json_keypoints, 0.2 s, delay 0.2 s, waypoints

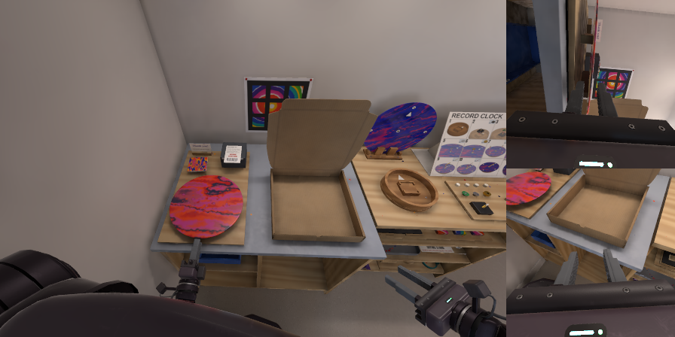R 367 -289 1002, 58 58 -57, 71 -71 0, 38. L 337 299 838, 97 26 0, 0 0 100, 20. Base. Head 17 49. Camera 126 21 1580, 63 20 -75, 30 -95 0
{"right": {"points": [298.0, -358.5, 1070.8, 346.8, -268.4, 1001.9, 388.0, -309.6, 1001.9]}, "left": {"points": [221.0, 268.0, 838.1, 337.0, 298.9, 857.6, 336.9, 298.9, 817.8]}, "base": [0.0, 0.0, 0.000], "head": [0.301, 0.851]}

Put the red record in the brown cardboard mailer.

{"right": {"points": [297.2, -357.8, 1070.0, 347.5, -267.9, 1001.9, 388.2, -309.5, 1001.9]}, "left": {"points": [272.0, 281.8, 838.3, 388.1, 312.7, 857.7, 387.9, 312.6, 817.9]}, "base": [0.2, -0.8, 0.000]}
